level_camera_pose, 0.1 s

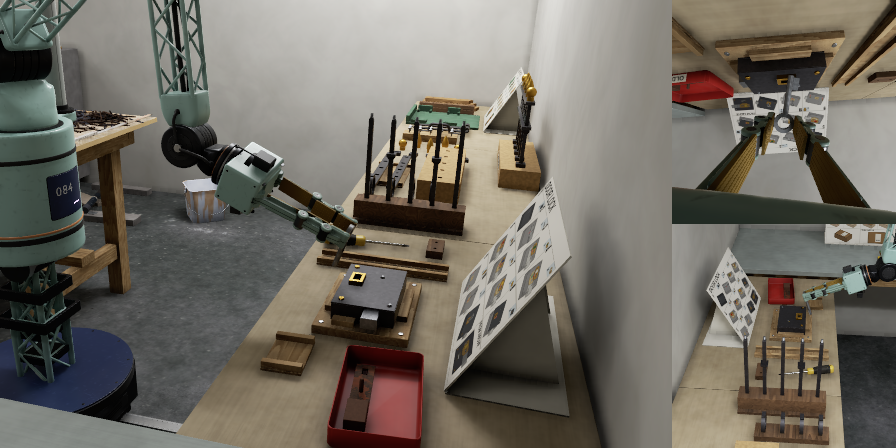R 25 435 1119, 89 41 -22, 32 -19 93, 37. Base. Camera 1362, 1 35 93, 100 -4 0
R506609530589541478532481593037 B500500500

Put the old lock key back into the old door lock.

R509608530596521481522489597000
